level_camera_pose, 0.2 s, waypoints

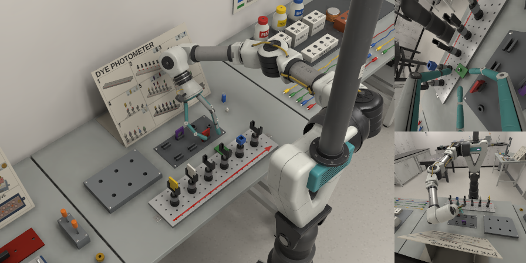R 51 1336 1188, 48 70 -53, -47 71 53, 52, tips 0 -33 199, 29 16 199, -28 16 199. Base. Camera 1406, 0 75 67, 100 0 0
R513834547548570447453571553052t500500500i500500500m500500500 B500500500

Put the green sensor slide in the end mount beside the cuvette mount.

R513836547548571448453571553052i501501500m500501499
